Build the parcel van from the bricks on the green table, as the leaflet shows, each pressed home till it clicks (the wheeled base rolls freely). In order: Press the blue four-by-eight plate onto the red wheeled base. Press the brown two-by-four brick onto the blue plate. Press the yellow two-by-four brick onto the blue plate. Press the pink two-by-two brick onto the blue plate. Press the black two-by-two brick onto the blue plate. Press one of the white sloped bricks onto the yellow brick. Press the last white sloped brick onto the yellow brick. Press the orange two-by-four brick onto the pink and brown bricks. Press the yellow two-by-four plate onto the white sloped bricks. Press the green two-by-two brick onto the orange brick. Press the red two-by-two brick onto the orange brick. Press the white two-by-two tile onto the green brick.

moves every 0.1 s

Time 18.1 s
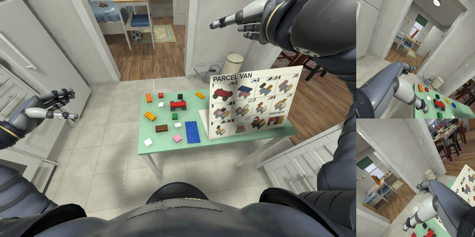C553 R532523346438533571576503565096t515488623i521606624m504606625r487607622l472604602e613543299 L409572322581530550549510414096t515512623i521394624m504394625r487393622l472396602e407624234 E496554

hold
R500498500 L500498500
R500492500e500493500 L500492500e500493500
R500485500e500485500 L500485500e501485500
R500479499e500479500 L500479500e500479500
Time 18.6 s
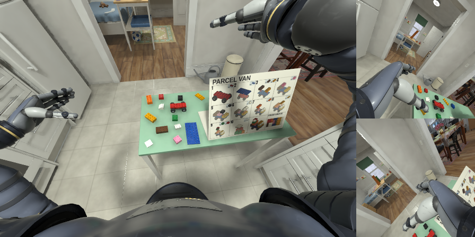C553 R532523346438533571576503565096t515488623i521606624m504606625r487607622l472604602e613543299 L409571322581530550549510414096t515512623i521394624m504394625r487393622l472396602e406625234 E496554

R500475499e499477501 L500474499e497477501
R500473500e499476501 L500473500e496476502
R500477500e500477500 L500477500e499478501
R500480500e500479500 L500480500e501480499
R500479500e500479500 L501479500e500479500
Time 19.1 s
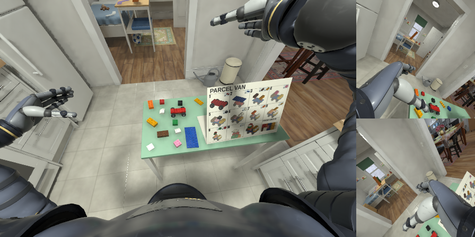C553 R532522346438534571576503565096t515488623i521606624m504606625r487607622l472604602e613543299 L409570322581530550550510414096t515512623i521394624m504394625r487393622l472396602e405625235 E496554

R500479500e500479500 L500479500e500479500
R500480500e500480500 L500480500e501479499
R500479500e500479500 L500479500e500479499
R501478500e500479500 L500479500e500479500
R500482500e501480499 L500482499e503481499
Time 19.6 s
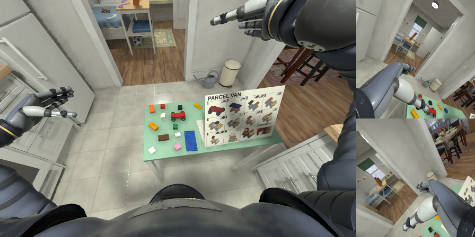C553 R532521346438534571576503565096t515488623i521606624m504606625r487607622l472604602e612543299 L409570322581531550549510414096t515512623i521394624m504394625r487393622l472396602e405625235 E496554

R500488500e502484498 L500488499e506484497
L500494500e504491498
hold
hold
hold
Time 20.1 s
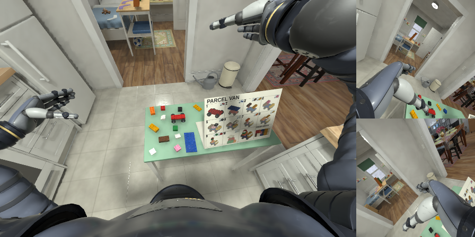C553 R532523346438534571576503565096t515488623i521606624m504606625r487607622l472604602e613543299 L409572322581530550549510414096t515512623i521394624m504394625r487393622l472396602e407624234 E496554

hold
hold
B500500496
B500500488
B500500479
L502500500 B500500470
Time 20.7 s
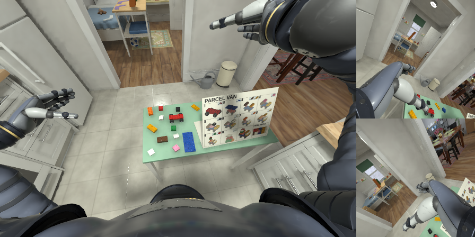C553 R532523346438534571576503565096t515488623i521606624m504606625r487607622l472604602e613543299 L409572322581530550549510414096t515512623i521394624m504394625r487393622l472396602e407624234 E496554

R502499499 B500500462
B500500455
B500500448
L500500501 B500500441
R501500500 B500500435
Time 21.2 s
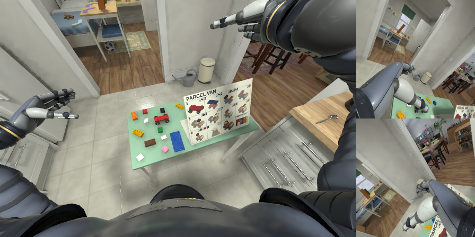C553 R532523346438534571576503565096t515488623i521606624m504606625r487607622l472604602e613543299 L410572322581530550549510414096t515512623i521394624m504394625r487393622l472396602e407624234 E496554

L501499500 B500500431
L501499500 B500500427
B500500423
B500500420
B500500418
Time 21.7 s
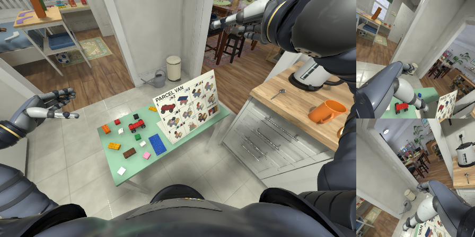C553 R532523346438534571576503565096t515488623i521606624m504606625r487607622l472604602e614543298 L410572322581530550549510414096t515512623i521394624m504394625r487393622l472396602e407624234 E496554

B500500417
B500500417
B500500418
B500500420
B500500423
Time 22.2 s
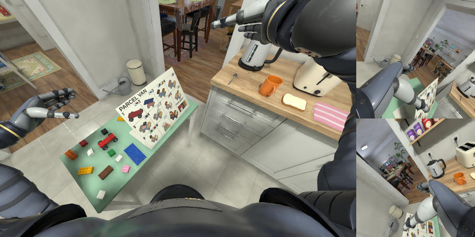C553 R532523346438533571576503565096t515488623i521606624m504606625r487607622l472604602e613543298 L410572322581530550549510414096t515512623i521394624m504394625r487393622l472396602e407624234 E496554

B500500426
B500500431
B500500436
B500500442
B500500449
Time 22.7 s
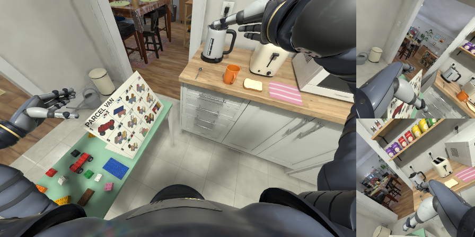C553 R532523346438533571576503565096t515488623i521606624m504606625r487607622l472604602e613543298 L410572322581531550549510414096t515512623i521394624m504394625r487393622l472396602e407624234 E496554

B500500456
R499500500 L499500499 B500500464
B500500472
B500500480
R499500500 B500500488
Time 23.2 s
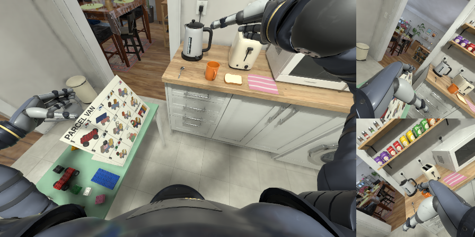C553 R532523346438533571576503565096t515488623i521606624m504606625r487607622l472604602e613543299 L409572322581531550549510414096t515512623i521394624m504394625r487393622l472396602e407624234 E496554

R498500500 L499500499 B501500497
B503500506
B508500516
B513500525
B518500533
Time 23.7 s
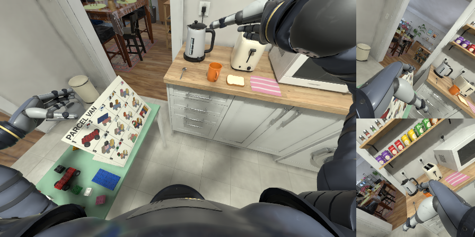C553 R532523346438533571576502565096t515488623i521606624m504606625r487607622l472604602e613543300 L409572322581530550550511414096t515512623i521394624m504394625r487393622l472396602e407624235 E496554

L499501501 B522501540
R499500501 B526501548
R498500501 B529501554
B533502560
R499500501 L499500501 B536502567
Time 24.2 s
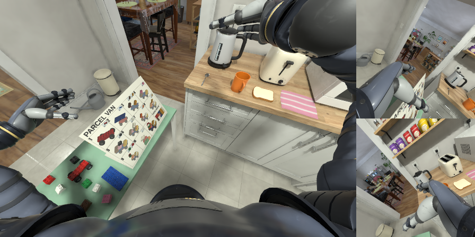C553 R532523347438533571576503565096t515488623i521606624m504606625r487607622l472604602e612543300 L409572322581530550549511414096t515512623i521394624m504394625r487393622l472396602e406624234 E496554

B539503571
B542503575
L498500499 B544503577
B544503579
R499500500 B545504582
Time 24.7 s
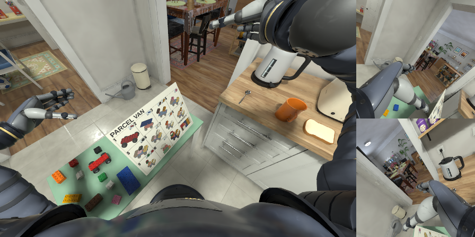C553 R532523346438534571576503565096t515488623i521606624m504606625r487607622l472604602e612542299 L409572321581531550549510414096t515512623i521394624m504394625r487393622l472396602e406624234 E496554

B546504583
L499501500 B545504581
B544504579
B544504577
B542503574
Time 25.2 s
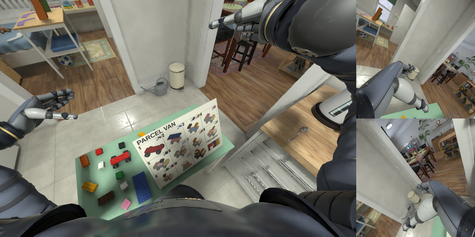C553 R531523347438534571576503565096t515488623i521606624m504606625r487607622l472604602e612542299 L409572322581531550549510414096t515512623i521394624m504394625r487393622l472396602e406624234 E496554

B539503570
B537503566
B534503561
B530502554
B526502546
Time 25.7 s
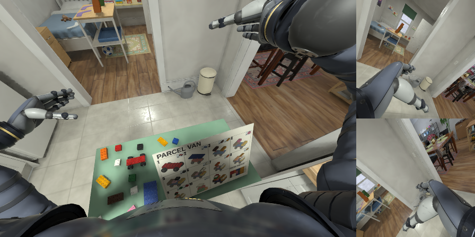C554 R531523347438534571576503565096t515488623i521606624m504606625r487607622l472604602e613542299 L409572321581531550549510414096t515512623i521394624m504394625r487393622l472396602e407624233 E496554

R501499498 L501499499 B523502539
B519501532
L501499500 B514501524
B509501517
R502499497 L501499499 B504501510
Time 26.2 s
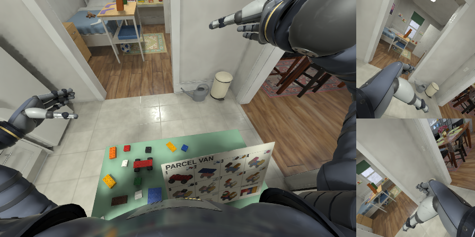C554 R532523346438534571576503565096t515488623i521606624m504606625r487607622l472604602e613542299 L409572322581531550549510414096t515512623i521394624m504394625r487393622l472396602e407624233 E496554

R502499497 B500501508
B499501515
B500501528
B500501540
R497501502 L498501500 B500501550
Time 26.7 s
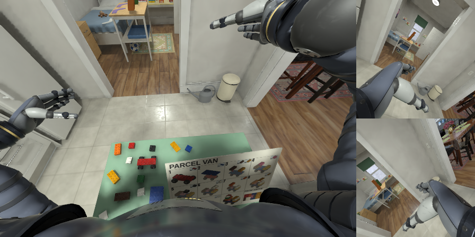C553 R532523346438533571576503565096t515488623i521606624m504606625r487607622l472604602e613543299 L409572322581531550549511414096t515512623i521394624m504394625r487393622l472396602e406624234 E496554

B500501558
R499499499 B500501565
B499501571
R499500500 L499500500 B499501575
B500501578
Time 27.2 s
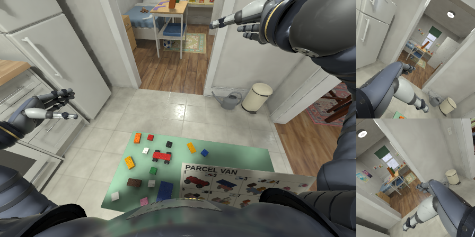C553 R531523346438533571576503565096t515488623i521606624m504606625r487607622l472604602e613543299 L409572322581530550549510414096t515512623i521394624m504394625r487393622l472396602e406624234 E496554

L499500499 B500501578
B499501576
B499501572
B499501567
B499501559
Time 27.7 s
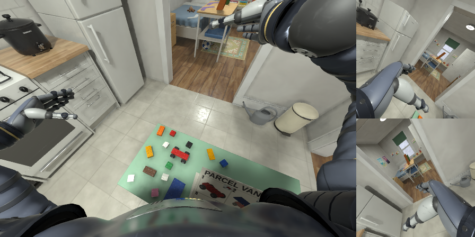C553 R531523347438534571576503565096t515488623i521606624m504606625r487607622l472604602e613543299 L409572322581530550549510414096t515512623i521394624m504394625r487393622l472396602e407624234 E496554

L501500501 B499501551
B499501541
B499501529
R502499499 B499501517
R503500499 L502499501
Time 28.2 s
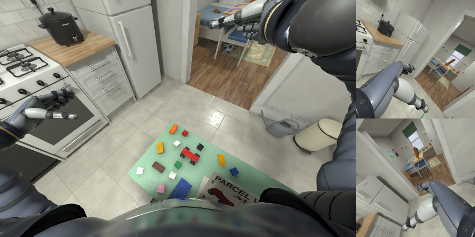C553 R532523346438534571576503565096t515488623i521606624m504606625r487607622l472604602e613542299 L409572322581530550550510414096t515512623i521394624m504394625r487393622l472396602e407624234 E496554

hold
R501500500
hold
hold
B500500500
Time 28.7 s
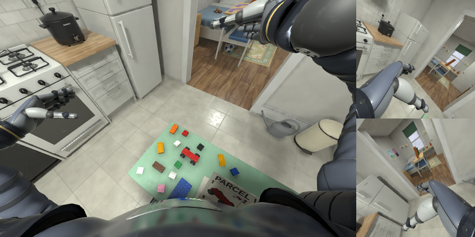C553 R532523346438534571576503565096t515488623i521606624m504606625r487607622l472604602e613543299 L409572322581530550549510414096t515512623i521394624m504394625r487393622l472396602e407624234 E496554

E493511
E479532
E467551
E465553
E476537
